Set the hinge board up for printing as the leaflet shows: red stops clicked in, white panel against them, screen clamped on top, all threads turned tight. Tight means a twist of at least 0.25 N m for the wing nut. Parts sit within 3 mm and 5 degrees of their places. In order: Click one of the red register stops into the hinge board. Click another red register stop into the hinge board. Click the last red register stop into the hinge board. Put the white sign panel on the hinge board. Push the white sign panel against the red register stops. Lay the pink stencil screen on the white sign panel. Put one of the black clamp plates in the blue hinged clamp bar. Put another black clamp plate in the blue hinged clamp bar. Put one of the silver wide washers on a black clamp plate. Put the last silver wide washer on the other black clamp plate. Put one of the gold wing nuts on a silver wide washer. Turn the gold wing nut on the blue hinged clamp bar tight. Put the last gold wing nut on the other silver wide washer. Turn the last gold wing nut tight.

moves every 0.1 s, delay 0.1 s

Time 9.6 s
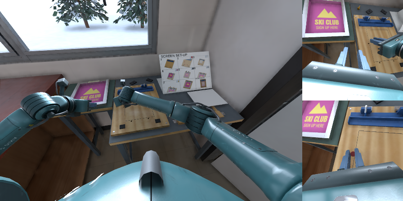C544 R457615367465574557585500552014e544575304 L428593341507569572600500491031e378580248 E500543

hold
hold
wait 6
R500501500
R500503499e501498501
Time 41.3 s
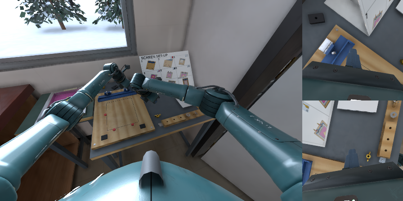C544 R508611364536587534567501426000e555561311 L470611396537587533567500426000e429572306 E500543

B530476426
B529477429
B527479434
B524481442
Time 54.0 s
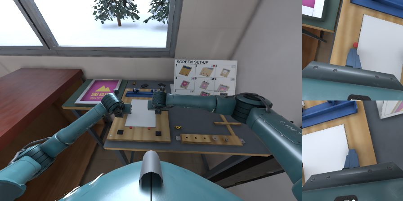C544 R512623358502586551600501496000e582564307 L463622353503587550600500495000e407596278 E500543

R511475519501502500500 L505477520501501500500
R520476535502504500522 L508479536501503500525
R527480547502505500500 L512483550502504500500
R529485549503506500516e499487503 L513488558502505500519e530485530
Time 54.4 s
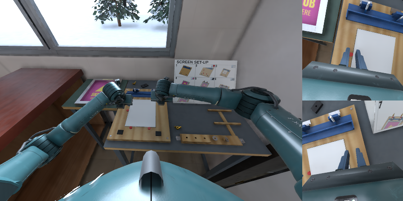C544 R518612369504585552600501491025e583560307 L466613364504586551600500492023e411592285 E500543

R527488544503505499500 L513490560503505500500
R522490536502504499516 L513491557503504499516
R515493526502503500500 L511492549503504499500
R509496517502502500500 L509494539502503500500
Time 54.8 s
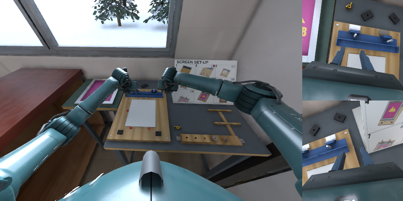C544 R529608387508584554599500484050e582555309 L471608389508584553599499486050e424584298 E500543

R504498508 L507495528502502500500
L505497518502502500500
R500500500 L502499509
hold
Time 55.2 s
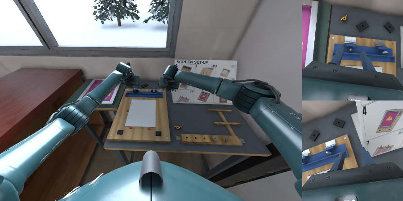C544 R530607390509583555599501483050e581555309 L474607400510583555598500483050e433576305 E500543

hold
hold
hold
B500502501
B500506502
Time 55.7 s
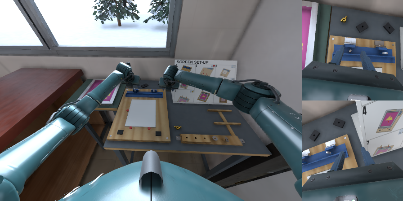C544 R530607390509583555599501483050e581555309 L474606400510583555598500483050e433576305 E500543

B500511503
B500515505
B500519507
B500523508
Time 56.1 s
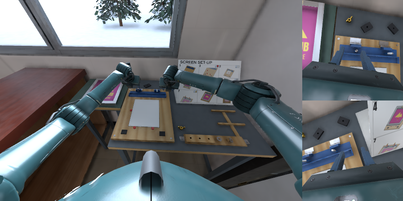C544 R530607390509583555599501483050e582555309 L474607400510583555598500483050e434576305 E500543

B499526508
L499500500 B499529509
B500532511
B500534512
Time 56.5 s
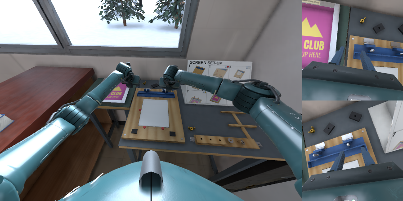C544 R530607390509583555599501483050e583555309 L474606400510583555598500483050e435576305 E500543

B499536512
B499537513
B499538513
B500538513
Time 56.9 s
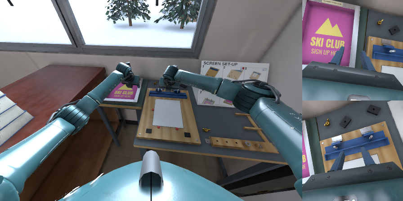C544 R530607390509583555599501483050e584555309 L474606400510583555598500483050e436576305 E500543

B500538512
B499537512
B499536512
B499534512
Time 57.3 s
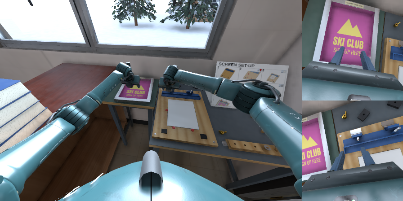C544 R530607390509583555599501483050e583555309 L474607400510583555598500483050e435576305 E500543

B500531511
B500528510
B500525508
B499522507
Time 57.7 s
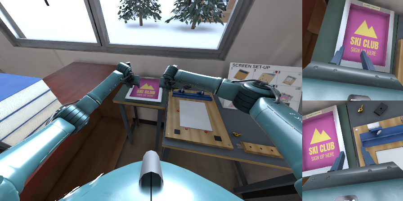C544 R530607390509583555599501483050e583555309 L474607400510583555598500483050e435576305 E500543

B499518506
B500514505
B500510504
B500506502
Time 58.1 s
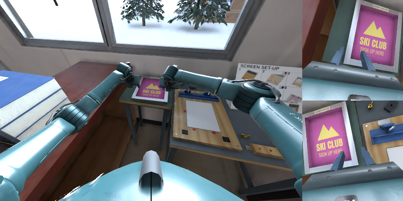C544 R530607390509583555599500483050e582555309 L474606400510583555598500483050e434576305 E500543

hold
hold
hold
hold
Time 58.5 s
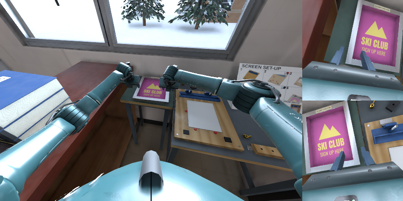C544 R530607390509583555599501483050e581555309 L474607400510583555598500483050e433576305 E500543

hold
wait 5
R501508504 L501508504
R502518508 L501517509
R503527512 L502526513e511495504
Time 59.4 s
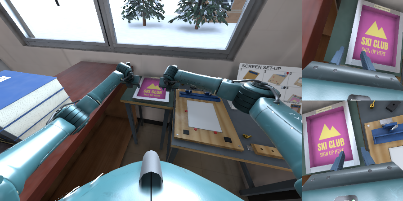C544 R531608391509583555599501483050e581556309 L474608401510583555598500483050e434576305 E500543

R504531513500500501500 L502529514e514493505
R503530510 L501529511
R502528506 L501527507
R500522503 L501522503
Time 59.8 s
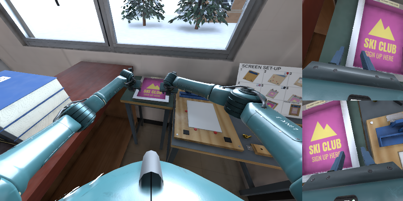C544 R532621395508583555599502483050e576561309 L475620406510583555599500483050e440574306 E500543

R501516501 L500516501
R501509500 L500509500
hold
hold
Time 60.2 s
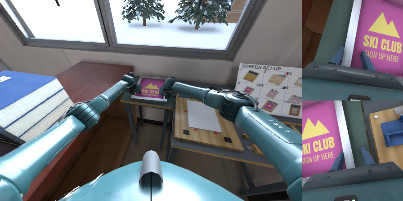C544 R531628396508583555599502483050e573565309 L475627407510583555599500483050e443575306 E500543

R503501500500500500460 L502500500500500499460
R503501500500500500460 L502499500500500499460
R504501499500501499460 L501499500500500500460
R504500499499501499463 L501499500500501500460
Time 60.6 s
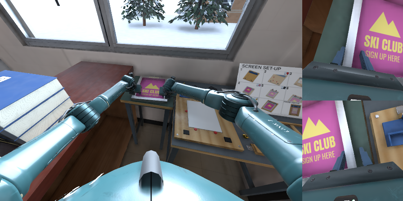C544 R531628396507583556599503484037e573565309 L475627407510583555599499483041e443575306 E500543

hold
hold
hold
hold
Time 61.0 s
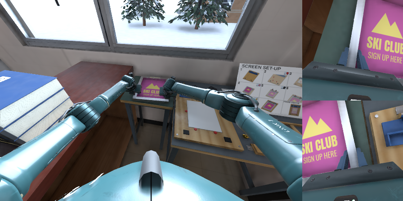C544 R531628396507583555599502485025e574565309 L475627407510583556599500484025e443575306 E500543

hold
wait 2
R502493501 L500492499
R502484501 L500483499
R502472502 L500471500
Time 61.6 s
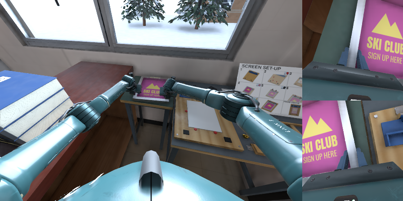C544 R532627395507583555599502485025e574565308 L475626407509583555599500484025e443575306 E500543

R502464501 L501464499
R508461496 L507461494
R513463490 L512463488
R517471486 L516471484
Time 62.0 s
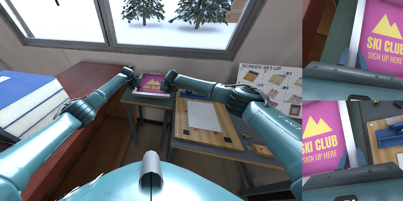C544 R533615394507584554599502485025e579559309 L476613406509583555599500484025e440572307 E500543

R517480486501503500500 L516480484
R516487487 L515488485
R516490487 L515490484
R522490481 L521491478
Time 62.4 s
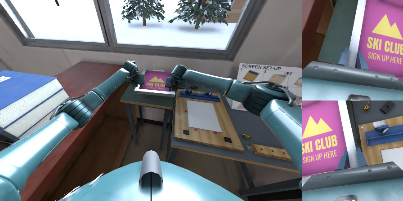C544 R539606388507583555599502485025e589555306 L482605400509583555599500484025e437572307 E500543

R530490473 L529491472
R538492465 L537492464500503499500e499505498
R542494460501503500500 L542494458e502505498
R544497457 L544497456500503498500e505506498
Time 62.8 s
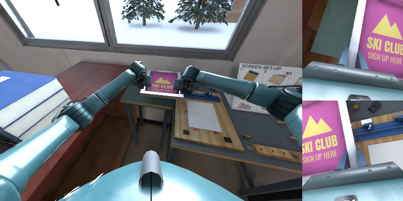C544 R550603376507583555599502484025e604553298 L494602388508583555599501484025e438574306 E500543

R545499457500503499500 L545500455500504498500e508503499
R545501456500504500500 L545501455e511499501
R546501456 L545500455e514496502
R546501456 L545500455e518495502
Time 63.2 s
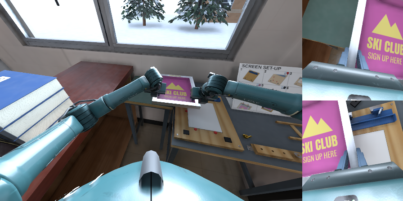C544 R569603357508583555599502483025e623552279 L512602370509583555599501483025e442575306 E500543

R545501457 L544501456e520493502
R543504459500504499500 L542504458500504498500e521492502
R539508463 L538508461e521493501
R534513468 L533513467e519492501
